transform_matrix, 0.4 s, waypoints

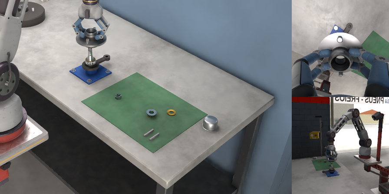R 768 144 177, 0 0 -100, 55 -84 0, 39, tips 18 -28 131, 18 27 131, -18 29 131, -18 -29 131. Base. Camera -211 -1051 1049, 59 53 -61, 70 -72 5
matrix: 0.836 0.549 -0.003 0.768 0.549 -0.836 -0.004 0.144 -0.005 0.002 -1.000 0.177; gripper: 0.039; thumb: 0.018 -0.028 0.131; index: 0.018 0.027 0.131; middle: -0.018 0.029 0.131; ring: -0.018 -0.029 0.131
base: 0.000 0.000 0.000

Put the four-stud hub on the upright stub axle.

matrix: 0.827 0.562 -0.003 0.766 0.562 -0.827 -0.004 0.150 -0.005 0.002 -1.000 0.175; gripper: 0.025; thumb: 0.018 -0.013 0.123; index: 0.018 0.005 0.120; middle: -0.018 0.007 0.121; ring: -0.018 -0.006 0.120
